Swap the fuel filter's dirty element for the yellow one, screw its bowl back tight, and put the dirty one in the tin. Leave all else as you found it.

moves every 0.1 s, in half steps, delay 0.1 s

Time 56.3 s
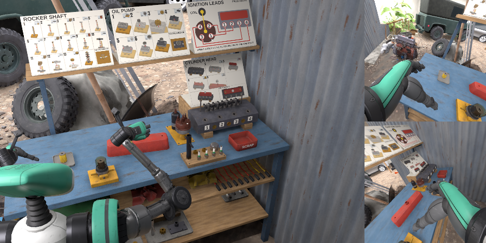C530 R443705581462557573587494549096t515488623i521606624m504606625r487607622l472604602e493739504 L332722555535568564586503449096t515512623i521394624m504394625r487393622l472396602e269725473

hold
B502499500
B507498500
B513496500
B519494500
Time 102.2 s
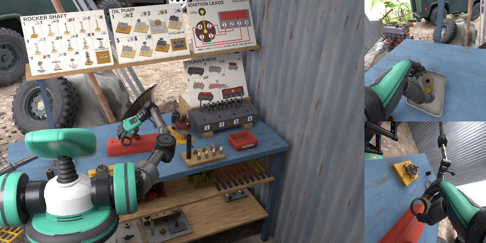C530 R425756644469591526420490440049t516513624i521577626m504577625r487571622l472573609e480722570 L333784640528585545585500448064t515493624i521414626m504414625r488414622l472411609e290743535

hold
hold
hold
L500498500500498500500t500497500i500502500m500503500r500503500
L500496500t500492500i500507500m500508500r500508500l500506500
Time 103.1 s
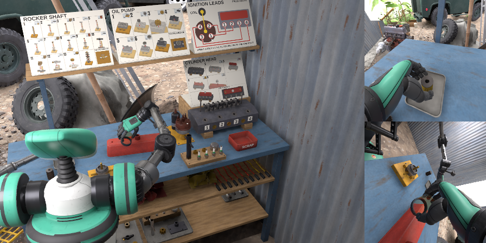C530 R425756644469591526420489440049t516513625i521577626m504577625r487571622l472573609e480722570 L333785640528584546586500449043t515482625i521424626m504425625r488425622l472421609e291743536

Lt500497500i500505500m500504500r500504500l500505500
Lt500500499m501500500r500503500l500506500
Lt500496499i500505499m500502500r500506500l500506500
L500496500500502500500t501491498i500506498m500502499
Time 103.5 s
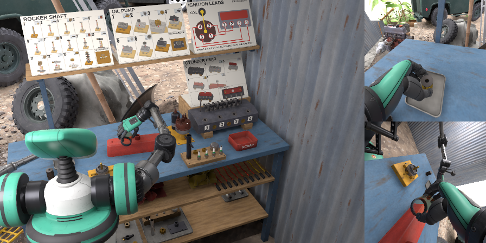C530 R425756644469591526420489440049t516513625i521577626m504577625r487571622l472573609e480722570 L333785640528584546586500449032t515478625i521430626m504431625r488431622l472429609e291743536

L503476499t501489498m500503499
L506454496t501489498
L508432494t501489498i499507499m500504499r500501500l500502500
L511416493
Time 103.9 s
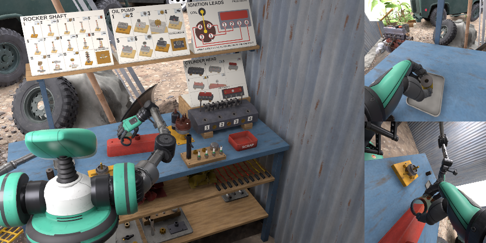C530 R425756644469591526420489440049t516513625i521577626m504577625r487571622l472573609e480722570 L333781640528584546585500448030t515477624i521432625m504431625r488436622l472434609e290741536

L521412488500504500500l500501500e499464510
L534418482500508500500e499464508
L553438470499516502500
L572458460500522500500
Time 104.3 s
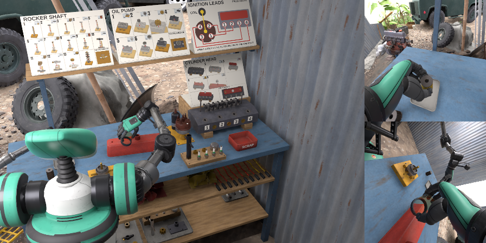C530 R425756644469591526420489440049t516513625i521577626m504577625r487571622l472573609e480722570 L338762637529584545584500446030t515476624i521432626m503432625r488437622l472436609e290735538

L582476455500526500500
L587486453500528500500
L587494453498528499500e507498509
L587494453498530499500e509496512
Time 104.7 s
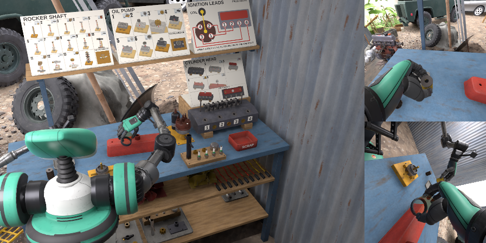C530 R425756644469591526420489440049t516513625i521577626m504577625r487571622l472573609e480722570 L355756628537584539573501431030t515476624i521432626m503432625r488437622l472436609e291734539

L589494453500528500500e514500514
L587494453500526500500e519502518
L580498454500520500500e525502520
L574506459500514500500e528506523
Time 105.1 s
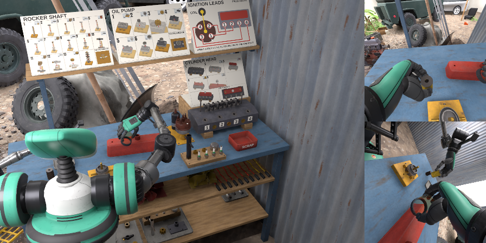C530 R425756644469591526420489440049t516513625i521577626m504577625r487571622l472573609e480722570 L372755618543584532559500419030t515477624i521432626m503432625r488437622l472436609e294734542

L568506465e532506524
L560508468498504499500e534506523
Rt499513498i500494499 L550508473e531504520
L538508477
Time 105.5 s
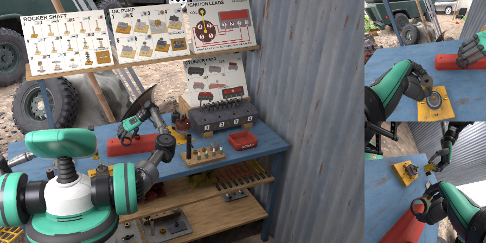C530 R425756644469591526420489440049t516513625i521577626m504577625r487571622l472573609e480722570 L390756609546585527551500414030t515477624i521432626m503432625r488437622l472436609e302735547

L522504487
hold
hold
hold
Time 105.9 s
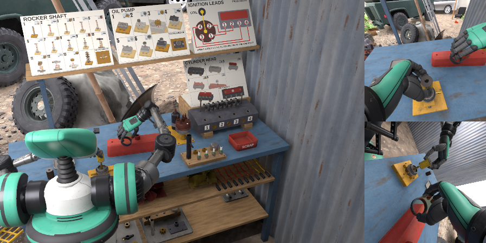C530 R425756644469591526420489440049t515513624i521577625m504577625r487571622l472573609e480722570 L395757606546585527551500414030t515477624i521432626m503432625r488437622l472436609e305735549

L499510497t500489498
L500520494
L499524496
L499524497
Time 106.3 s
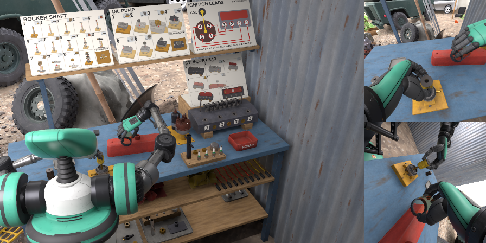C530 R425756644469591526420489440049t515513624i521577625m504577625r487571622l472573609e480722570 L395760605546585527551500414030t515476624i521432626m503432625r488437622l472436609e305737549

L500528500
Rt501514498m500493498 L502534501
L502536501
L500532500e497510497
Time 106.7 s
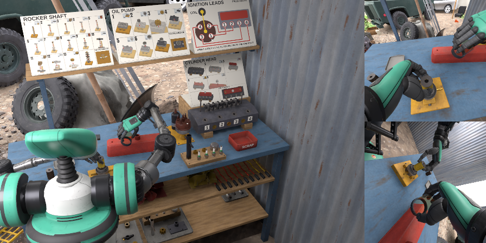C530 R425756644469591526420489440049t516513624i521577625m504577625r487571622l472573609e480722570 L395767605546585527551500414030t514476624i521432626m503431625r488437622l472436609e305740548

L501518498e496500499
Le498500499
L500500500
hold
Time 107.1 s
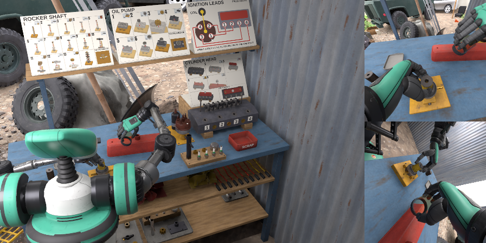C530 R425756644469591526420490440049t516513624i521577625m504577625r487571622l472573609e480722570 L395770605546585527551500414030t514476624i521432626m503432625r488437622l472436609e304741547

hold
L500500500500498500500t500495499i500504499m500502500
Lt500499500i500501500m500501500
Lt500501500i500499500m500499500r500499500l500499500
R497498497 L499498497t500501500i500498500m500498500r500498500l500498500
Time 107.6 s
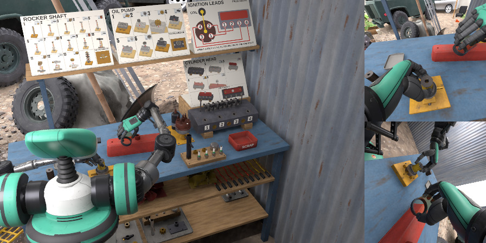C530 R425756644469591526420489440049t516513624i521577625m504577625r487571622l472573609e480722570 L395770605546585527552500414031t514478624i521432626m503431625r488437622l472436609e305741547

R485492482497500497500 L497480497t500502500i500497500m500497500r500497500l500497500
R473486463493500491500e515484493 L493456495t500503500i500497500m500497500r500496500l500496500
R458478440488500485500e519476490 L486434491t500508500i500491500m500492500r500489500l500488500
R444472425485500482500e514476490 L476426489t500512500i500487500m500487500r500483500l500484500
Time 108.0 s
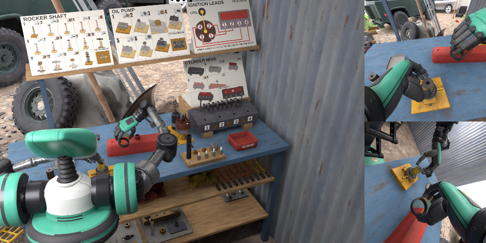C530 R422755640472593523420490441049t516513624i521577625m504577625r487571622l472573609e482720570 L394766605546585527552500414036t514479624i521429626m503428625r488434622l472433609e304740548

R438474418484500479500e503478497 L450450491500492500500t501511500i500487500m501488500l500485500
R438476418483500481500e496478501 L422480491497482501500r500488500l501491500
R437482420483500481500 L406506490497478503500
R440488423485500482500 L402518490497478503500t500501500m500499500l501498500
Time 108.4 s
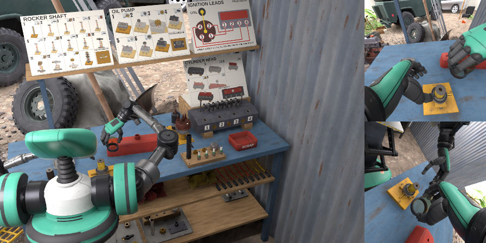C530 R408749620487599511419496442049t516513624i521577625m504577625r487571622l472573609e483715569 L381755603543585531559499419062t515492625i521414626m504415625r488416622l472415610e298735544

R445502427485500482500 L400524490497478503500l500497500e445500446
R455516437486500485500 L402524490497476503500e449494446
R474538461 L401524492497476503500i500501500e454496443
R490554486496500499500 L401524492497476503500e458498440
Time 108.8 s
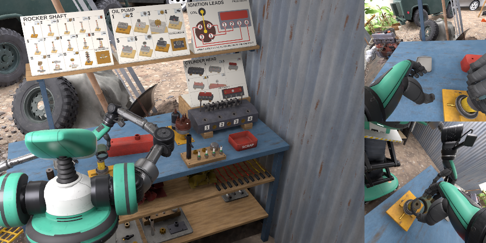C530 R397752605500600501419501442049t516514624i521577625m504577625r487571622l472573609e479713570 L359761601535587536572499431063t515492625i521414626m504415625r487414622l473411609e285735533

R499560497 L403524493497476503500l500499500e462496440
R500550500 L403524491497478503500e468494440
R502536501 L405524492497478503500e472492443
R501526498 L412522492497478503500l499498499e477492451
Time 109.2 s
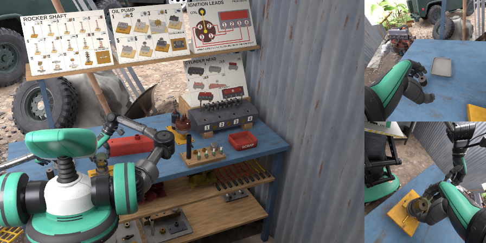C530 R397762605500600500418500442049t516514624i521577625m504577625r487571622l472573609e479718571 L340765600528588539582499442063t515492625i521414626m504415625r487414622l473411609e277734519

R501520498 L430516494497482503500
R500520500 L451510495499488504500
R502514501 L475504498499494502500
hold
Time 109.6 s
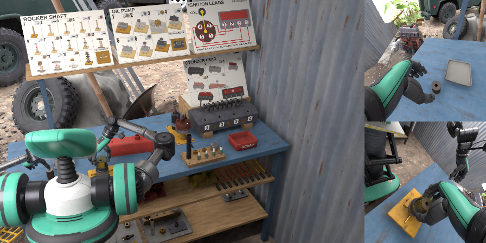C530 R397767605499600500418499442049t516514624i521577625m504578624r487571622l472573609e480720570 L323769598521589541589500454063t515492625i521414626m504415625r487414622l473413610e273733510

hold
Rt500512499i499493499 L501500503
R504504499500502500500t502515499i499490499m501490498r500497499
R504504499500514500500t503527495i499483497m501487497r500496499
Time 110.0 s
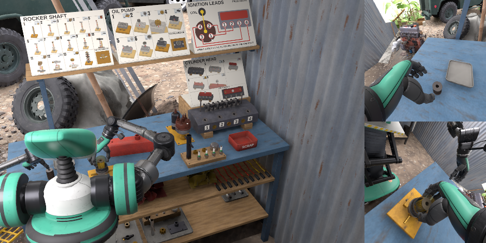C530 R396768605500600500418500442049t515515624i521578625m503579625r487571622l472573609e480720571 L322769598521589540589500454063t515492625i521414626m504415625r487414622l473413610e272733510

R503504499500528500500t504538490i499478496m501484496r500495499e523490489
R503504499500544500500t505538489i499478495
R503504499500562500500m501484496
R503504499500580500500r501498499
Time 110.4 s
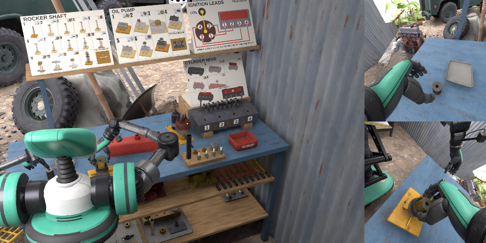C530 R396768605500600500406500465047t515516624i521577625m503578625r487569621l472573609e484718568 L323769598521589540589500454063t515492625i521414626m504415625r487414622l473413610e273732510

R500504500500590500500e548468468
R500504500500588500500
R501504498500584500500i499477495r500496499
R499502497500582500500
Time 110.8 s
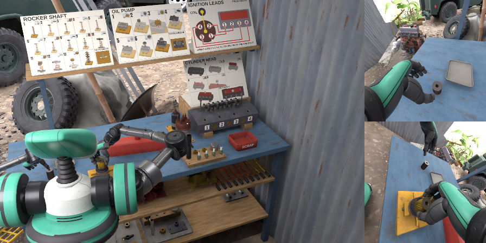C530 R396768605501600500404501527047t517516624i521578625m503578625r488570621l472573609e493712562 L323769598521589540589500454063t515492625i521414626m504415625r487414622l473413610e273733510

R499502497500582500500
R498502499500582500500e487490508 Le500498500
R498502499500588500500
R497502501502596501500t502537489m502483495r501498500
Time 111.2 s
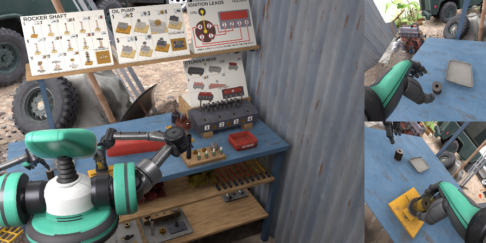C530 R395768605500600499437501578047t517516624i522578626m503578625r487569621l472573609e493707561 L323769598521589540589500454063t515492625i521414626m504415625r487414622l473413610e273732510

R497502501502598501500e433480533
R497502501501598498500
R497502503501598498500e411486534
R497502503501598498500e404482530
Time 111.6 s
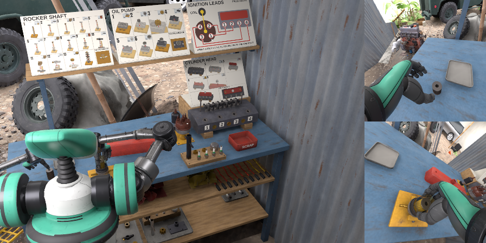C530 R395768605499600500496500600047t516516624i522577626m504578625r488569621l472573609e480704568 L323769598521589540589500454063t515492625i521414626m504415625r487414622l473413610e273732510

R499502504501598498500e407488522
R499502504501596498500
R499504504499596497500e416490510
R501504503499598497500e411464494
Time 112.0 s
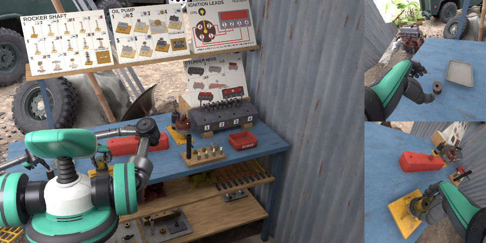C530 R395768606499600500570501572047t516516624i522577626m504578625r488569622l472573609e462703573 L323769598521589540589500454063t515492625i521414626m504415625r487414622l473413610e273732510

R501504503501598498500e424480494 L500500500
R503504503501598498500e439506499
R503504503501598498500e446514502
R504504501501592498500e456508499
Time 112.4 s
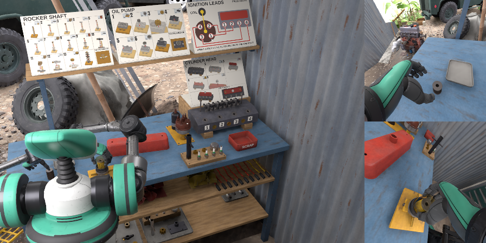C530 R396768606500600500600500507047t515516624i522577626m504578625r488569622l472573609e446699573 L323769598521589540589500454063t515492625i521414626m504415625r487414622l473413610e272733510

R503506499499574497500e445472480 Le500500500
R504504501498554499500e437446467
R501504503500528500500i498478495r500499500
R501504503
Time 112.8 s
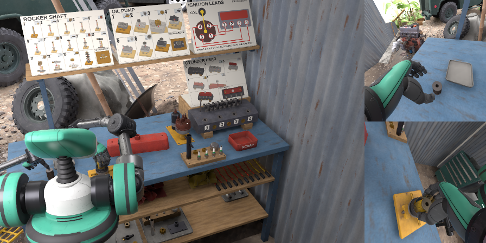C530 R396768606500600500591500459047t516516624i522577626m504578625r488569622l472573609e435694569 L323769598521589540589500454063t515492625i521414626m504415625r487414622l473413610e273732510

hold
hold
R502502501t502526494i498485497m501489497r500499500
R500502500501498498500t501506500i500496500m500497500r500499500
R500500500501494498500t500499500i500501500m500501500r500501500l500501500
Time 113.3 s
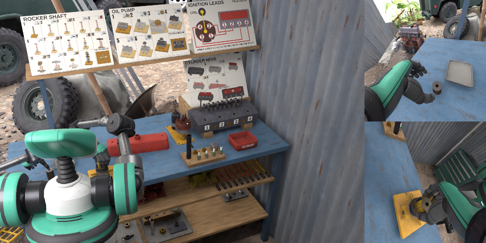C530 R396768606499600500591501458047t515516624i522577626m504578625r487570622l472573609e434693568 L323769598521589540589500454063t515492625i521414626m504415625r487414622l473413610e273732510

R500498500500488500500t500499500i500501500m500501500r500502500l500502500e508502503
R498498499500462500500t500499500i500502500m500502500r500503500l500503500
R498500499498434499500t500498500i500502500m500502500r500503500l500503500
R496498499498412499500t499493500i500506500m500506500r500509500l500509500
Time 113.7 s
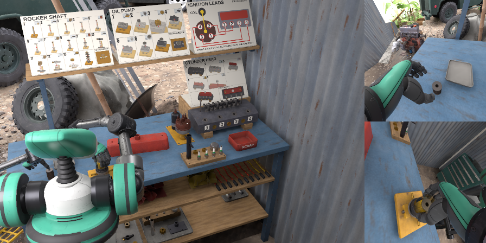C530 R396768606500600500596500471052t516513624i521579626m504580625r487571622l472575609e435692568 L323770598521589540589500454063t515492625i521414626m504415625r487414622l473413610e273732510

R497498497500398500500i500507500m500507500r500513500l500512500e554484502
R497498497501394503500t499496500i500504500m500505500r500512500e576494508
R498498499501394503500m500501500e586502508
R498498499500394500500t500501500m500498500
